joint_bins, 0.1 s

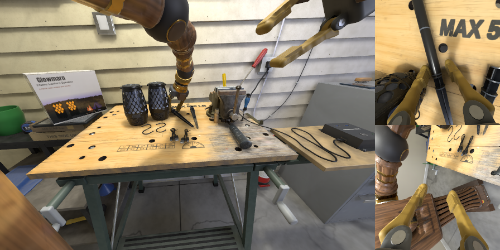R joints 90 7 103 65 134 84 -162, 437 104 274, -52 60 -61, 41 -45 -79, 45. L joints 91 4 -48 42 31 -51 42, 592 521 23, 0 42 -91, 91 -37 -17, 34. Torso joints 378. Camera 159 59 251, 68 57 -46, 64 -77 -1

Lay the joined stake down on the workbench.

128 128 128 128 128 128 128 116 129 127 128 129 128 128 128 86 128
